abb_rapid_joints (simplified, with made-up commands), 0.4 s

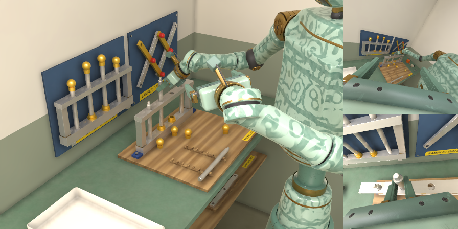R joints -1 46 2 108 38 -84 -104, 452 -517 263, 57 -42 -70, -60 -80 0, 18. L joints 69 48 -38 80 -71 98 -76, 483 203 620, -4 -98 -19, -98 0 20, 110. Torso joints 528. Base. Camera 806 1083 1057, -21 -84 -49, -97 25 0
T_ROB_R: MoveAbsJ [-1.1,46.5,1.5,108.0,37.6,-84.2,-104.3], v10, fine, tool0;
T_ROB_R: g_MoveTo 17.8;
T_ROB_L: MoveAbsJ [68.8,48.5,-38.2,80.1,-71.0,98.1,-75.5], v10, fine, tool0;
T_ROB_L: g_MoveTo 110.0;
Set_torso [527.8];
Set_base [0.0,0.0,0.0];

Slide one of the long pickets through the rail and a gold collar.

T_ROB_R: MoveAbsJ [-1.2,46.3,1.1,107.5,36.9,-83.6,-104.4], v20, fine, tool0;
T_ROB_R: g_MoveTo 0.0;
